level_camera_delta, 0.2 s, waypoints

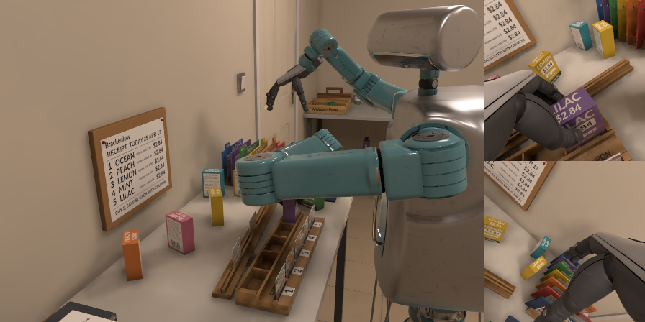R 139 231 1273, 0 100 0, -93 0 35, 96, tips 15 -12 123, 21 106 124, 4 106 125. L 126 458 1060, 12 96 27, 94 -2 -34, 31, tips 16 -22 125, 21 -68 126, 5 -69 125. Base. Camera 1406, -1 30 95, 100 3 0

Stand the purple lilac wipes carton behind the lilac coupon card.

R500500500 L500509500500500500485t501490498i500506498m500504499
